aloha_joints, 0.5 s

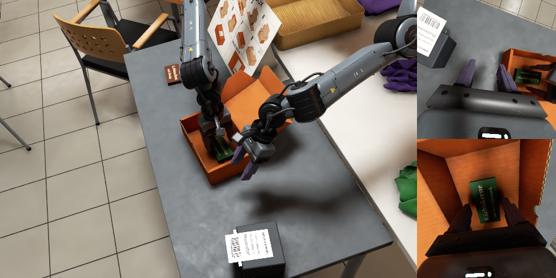R joints 59 27 -82 59 -65 -18 -118, 551 -205 47, 5 6 -100, 80 -60 0, 70. L joints 54 -2 -52 44 -44 -39 -126, 669 -59 145, 40 -30 -87, -60 -80 0, 50. Torso joints 510. Base. Camera 1182 242 1052, -49 -38 -79, -48 87 -11
[0.941, -0.030, -0.912, 0.764, -0.762, -0.684, -2.198, 0.53, 1.025, 0.463, -1.426, 1.036, -1.135, -0.318, -2.055, 0.75, 0.510, 0.000, 0.000, 0.000]

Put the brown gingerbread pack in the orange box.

[0.938, -0.030, -0.913, 0.768, -0.762, -0.686, -2.196, 0.53, 1.087, 0.610, -1.359, 1.300, -1.305, -0.326, -1.905, 0.75, 0.510, 0.000, 0.000, 0.000]
